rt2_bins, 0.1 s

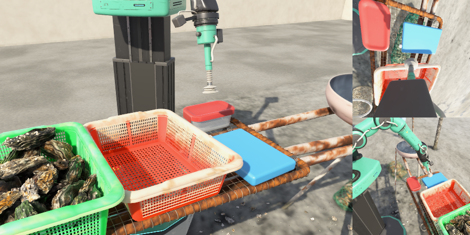R 405 431 179, 20 16 -97, 48 85 24, 40. Camera 1137 578 449, -86 -29 -42, -32 95 0

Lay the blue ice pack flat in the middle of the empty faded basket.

0 130 143 115 129 129 128 0
